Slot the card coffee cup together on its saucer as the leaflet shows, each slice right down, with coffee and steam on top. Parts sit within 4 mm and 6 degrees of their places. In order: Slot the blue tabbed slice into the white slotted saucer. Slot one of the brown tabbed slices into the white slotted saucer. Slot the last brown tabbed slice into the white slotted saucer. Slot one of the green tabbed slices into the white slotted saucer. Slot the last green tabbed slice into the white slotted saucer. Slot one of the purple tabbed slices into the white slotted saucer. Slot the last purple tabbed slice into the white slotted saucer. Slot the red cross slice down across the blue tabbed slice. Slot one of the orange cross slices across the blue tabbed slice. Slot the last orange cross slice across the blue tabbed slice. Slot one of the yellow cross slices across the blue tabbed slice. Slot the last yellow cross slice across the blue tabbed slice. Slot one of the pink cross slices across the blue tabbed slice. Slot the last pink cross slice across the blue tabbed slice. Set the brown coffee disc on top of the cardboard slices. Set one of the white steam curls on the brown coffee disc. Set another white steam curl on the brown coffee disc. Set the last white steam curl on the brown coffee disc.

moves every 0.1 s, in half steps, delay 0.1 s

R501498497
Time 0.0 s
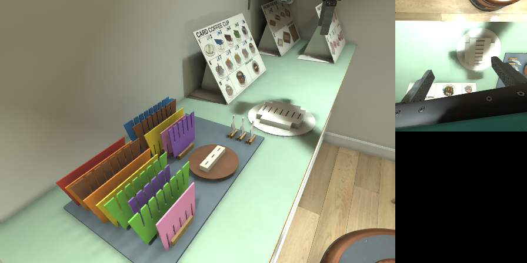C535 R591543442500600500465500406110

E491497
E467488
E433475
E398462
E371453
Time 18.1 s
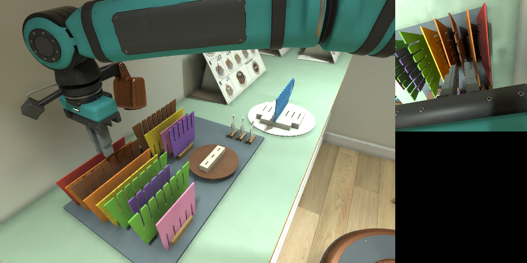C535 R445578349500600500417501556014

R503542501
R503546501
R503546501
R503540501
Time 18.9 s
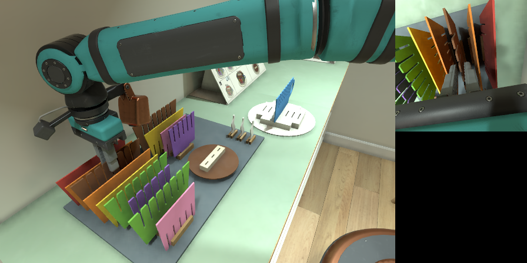C535 R445588349500600500417501556014

hold
hold
hold
R502494499
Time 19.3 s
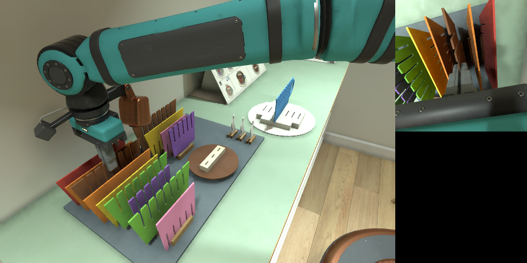C535 R445588349500600500417499556002

R502470499
R502440499
R503400501
R503372501
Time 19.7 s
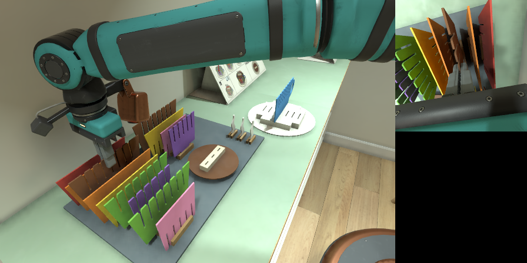C535 R445582349500600500417500556002

R505354504
R514352510
R542372530
R573400550
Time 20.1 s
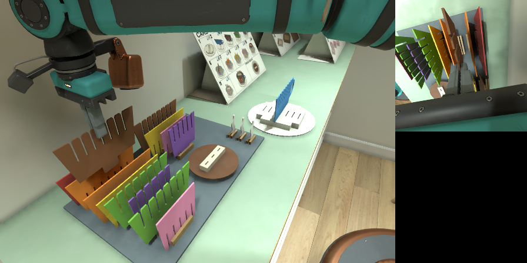C535 R446561350500600500417500556002

R602436571
R618464582
R625484589
R627494591
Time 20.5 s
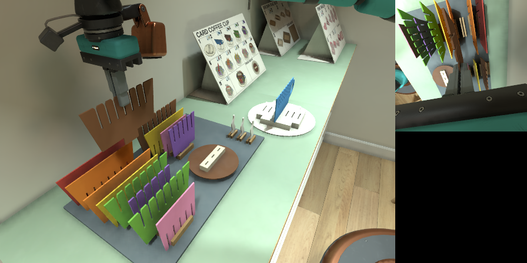C535 R459553360499600500417500556002

R627496591
R628498590502498499500
R628498590
R630498589
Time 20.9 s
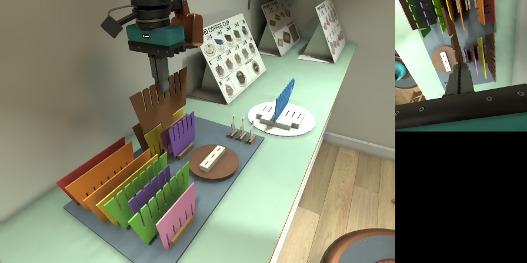C535 R481553375499600500417500556002

R628496590
R629496589
R627496591
R628498588
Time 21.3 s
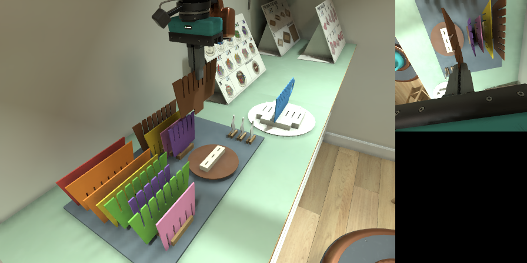C535 R500553389499600500417500555002

R628496588
R628498588
R628496588
R627498591
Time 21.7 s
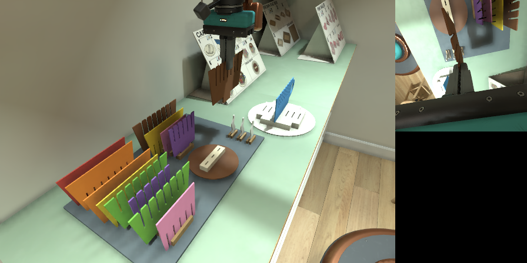C535 R517553401499600500417500555002

R627498591
R629498590
R628498588
R628496588502498499500
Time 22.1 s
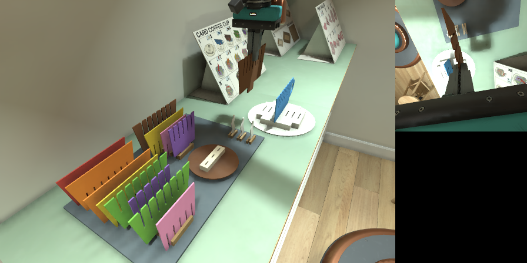C535 R536553415499600500417500555002

R624500586
R619504582
R601518570
R578528554
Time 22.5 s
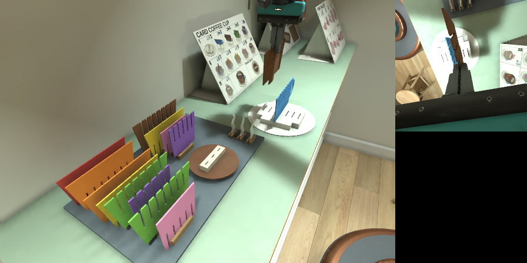C535 R557554429499600500416499555002

R549526535
R525516517
hold
hold
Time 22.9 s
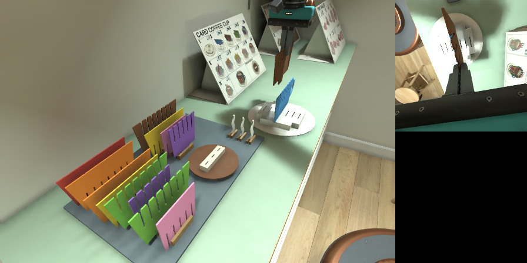C535 R563558434500600500416500555002

hold
hold
R501534497
R501568497
R502602496
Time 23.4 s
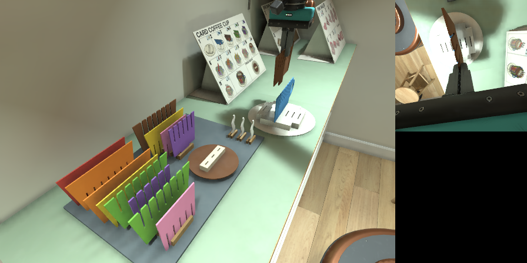C535 R563561434500600500416500555002

R502610496
R502602496500500500500
R501586494
R501562497
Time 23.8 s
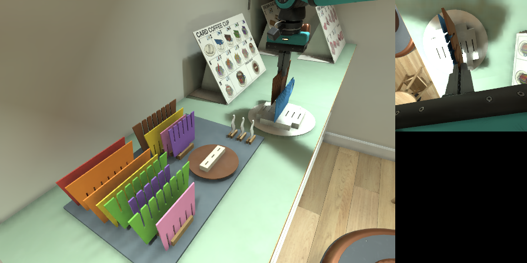C535 R563578434500600500416500555002

R501544497
R501532497
R501528497
R502530496
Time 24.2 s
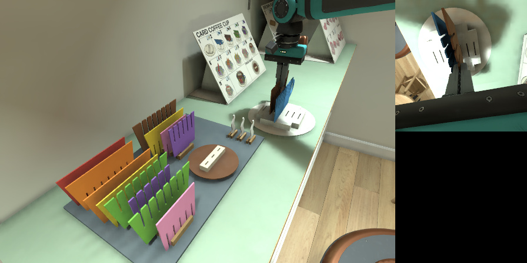C535 R563584434500600500416500555002

R502532496
R503524498
hold
hold
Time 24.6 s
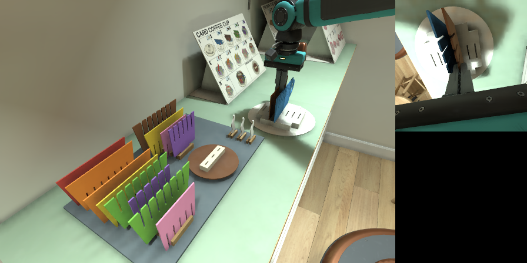C535 R563589434499600500416499555002

hold
R501498497
hold
R501498497499500498515
R501498497500500500508
hold
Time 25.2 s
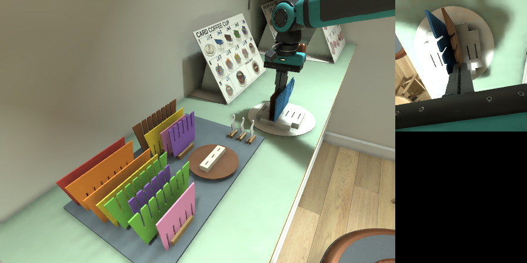C535 R563589434500600500416500555017

R501498497500500500500
R501492497
R502474499
R499450498
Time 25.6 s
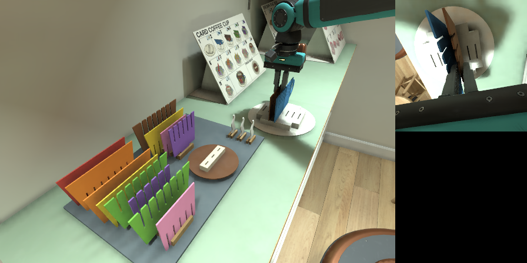C535 R563589434500600500416500555010

R487428492
R467418486
R432434473
R398458464
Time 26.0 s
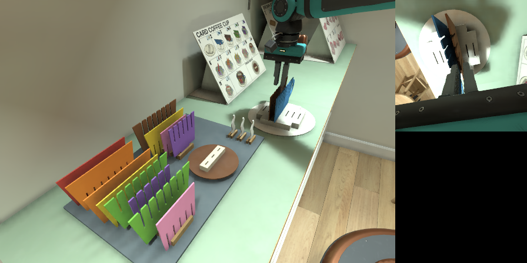C535 R560579433500600500416500555010

R372482454
R360494450500502500504
R355500447
R355500447
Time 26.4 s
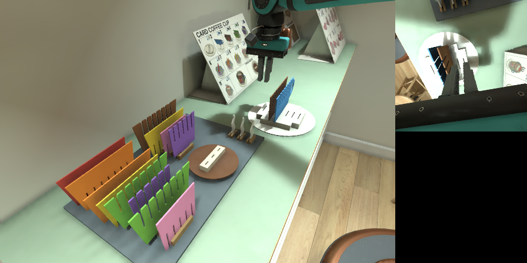C535 R541576427501600500416500555014

R355500445
R354500446
R354502446
R354502446
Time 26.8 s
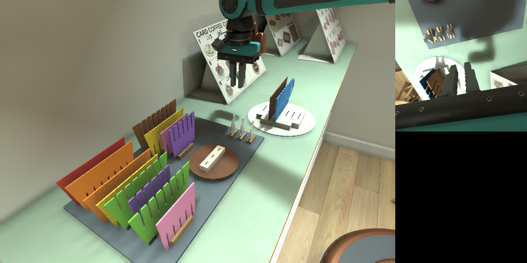C535 R519576419501600500417500555014

R354502446
R354502446
R354502446
R354502446
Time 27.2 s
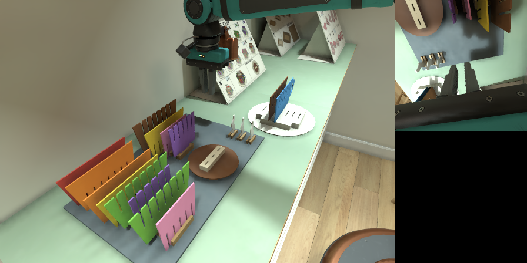C535 R497577411501600500417500555014

R354502446
R359502447
R375502453498502501500
R399500464
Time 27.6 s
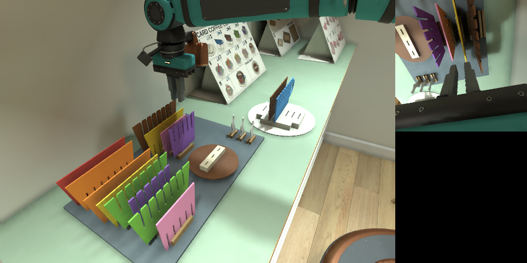C535 R475577403501600500417501555014

R436498476
R467498486
hold
R498498497501500502500
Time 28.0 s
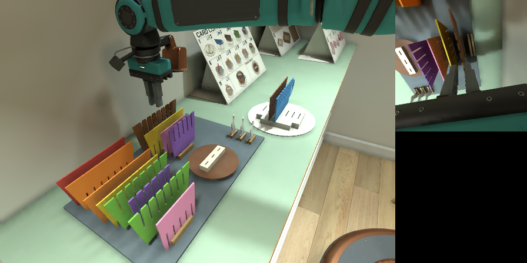C535 R464577400501600500417501556014

hold
hold
R502512499
R502528499
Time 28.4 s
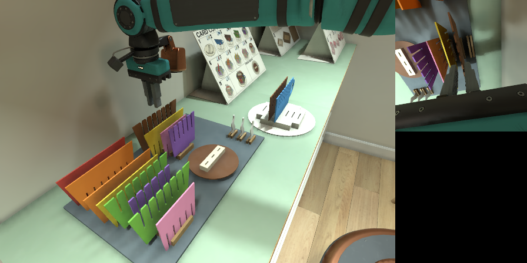C535 R464578399500600500417500556014

R502542499
R502546499
R502544499
R502540499
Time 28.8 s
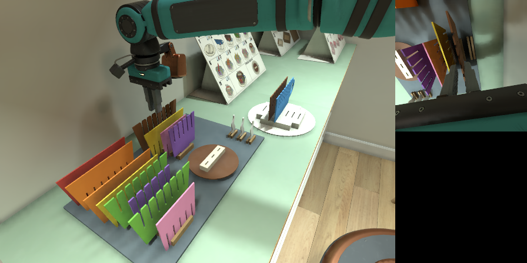C535 R464584399500600500417500556014

R502528499
hold
hold
R502498499500500500486
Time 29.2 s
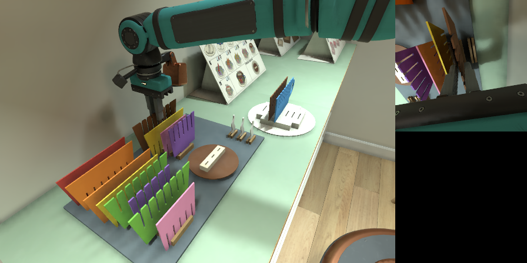C535 R464589399500600500417500556014

hold
hold
hold
R501492497
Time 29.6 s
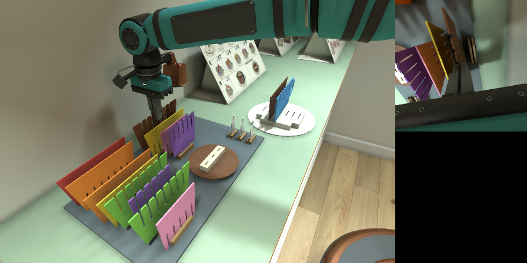C535 R464589400500600500417500556002

R501470497
R501440497
R502402499
R504372499
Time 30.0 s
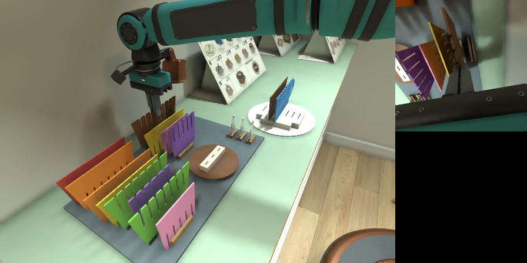C535 R464582399500600500417500556002

R507354500
R518352502
R548374511
R587402521
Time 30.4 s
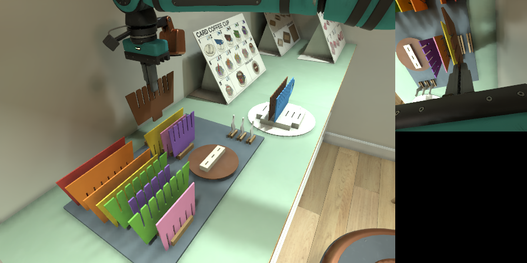C535 R466561400500600500417500556002

R620438530
R640466535
R648484537
R650494539
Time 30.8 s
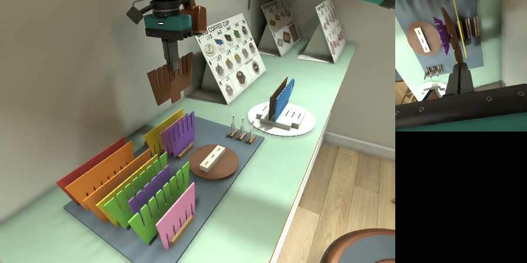C535 R485553405500600500417500556002

R651496538500498500500
R651496538
R653496537
R653496538
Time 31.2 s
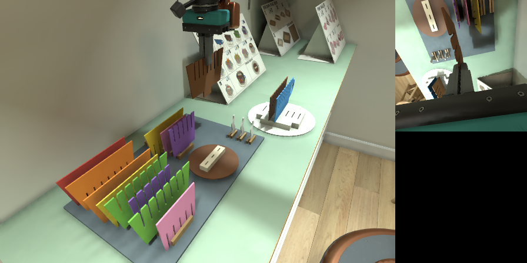C535 R507553411499600499417500555002

R652498538
R652498538
R652498538
R652496538
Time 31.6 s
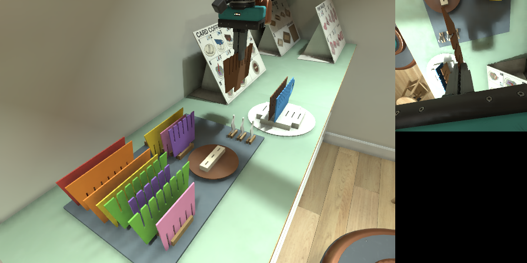C535 R530553417499600499417500555002

R652496538
R651496537
R649500536502498499500
R643506535
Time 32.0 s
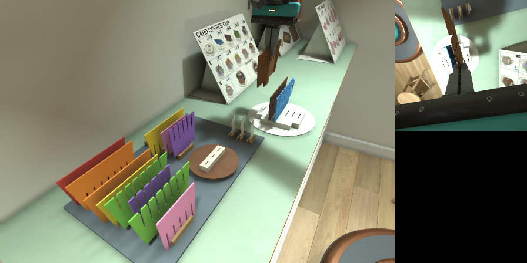C535 R553553423499600499417500555002

R622518529
R596528523
R559526514
R530516506
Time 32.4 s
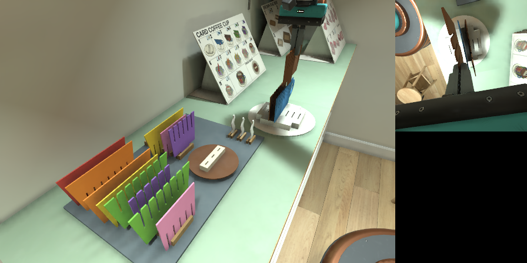C535 R569557428499600500416499555002

hold
hold
hold
R502532499
R503568501
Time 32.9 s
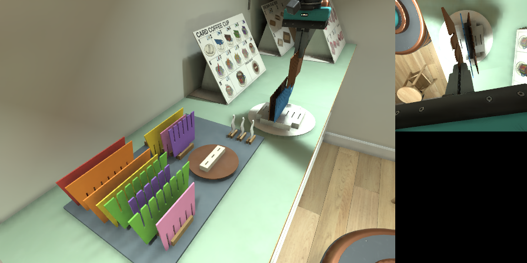C535 R571558428500600500416500555002

R503600501
R503612498
R503602498502500499500
R502588496
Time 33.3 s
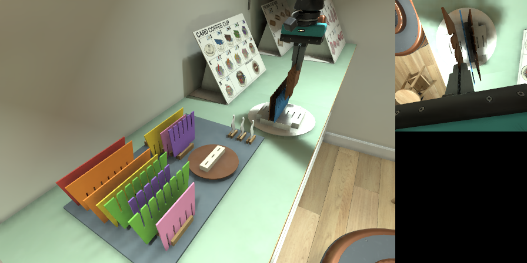C535 R571572429500600500416500555002

R501562497
R501544497
R501532497
R502528499
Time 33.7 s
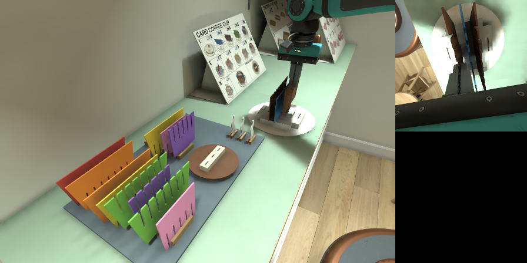C535 R571583428500600500416500555002

R501532497
R502532499
R502526499
hold
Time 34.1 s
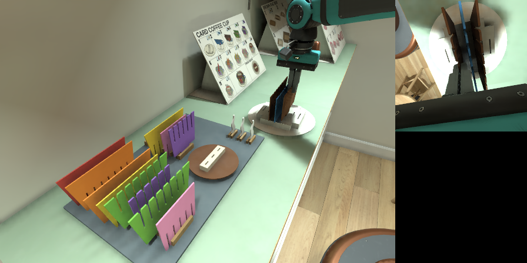C535 R571588428500600500416500554002

hold
hold
hold
R503498498500500500514
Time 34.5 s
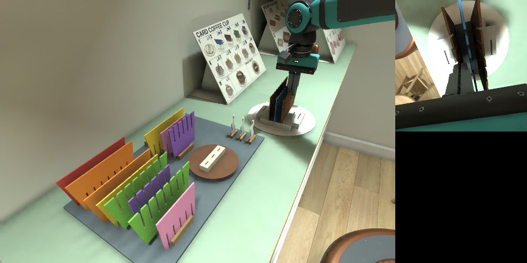C535 R571589428500600500416500555002

R503498498500500500508
hold
R501498497
R501486497
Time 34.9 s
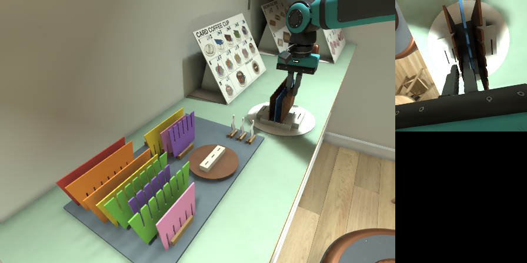C535 R571589428500600500416500555010

R501464497
R496438493
R486418483
R465422461
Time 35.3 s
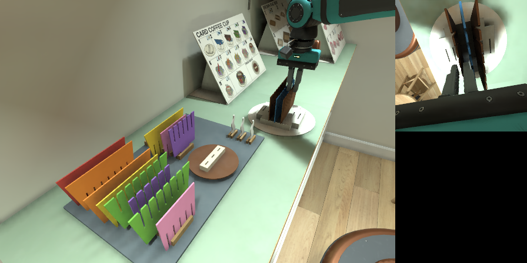C535 R571583428500600500416500555010

R441444431
R418468408
R404488393
R398496387500500500504
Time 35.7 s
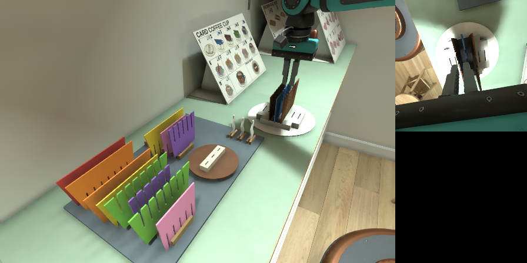C535 R560576417500600500416500555010

R397500386
R397500383
R397500383
R396500384498502501500
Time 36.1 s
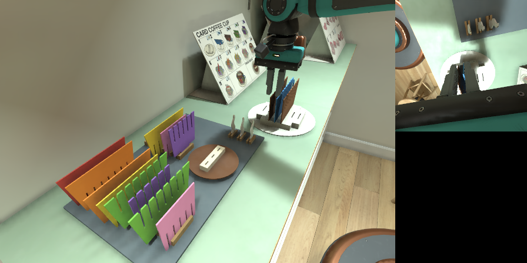C535 R544576400501600501416500555014

R395500384
R395502385
R396502384
R396502384
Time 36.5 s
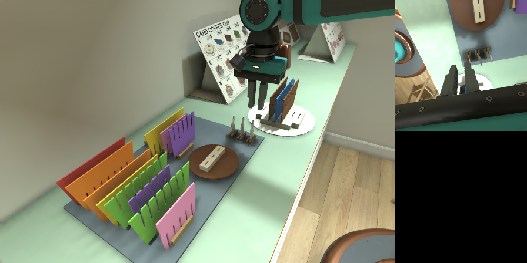C535 R528576382501600501417500555014

R396500384
R395500385
R394502385
R395502385
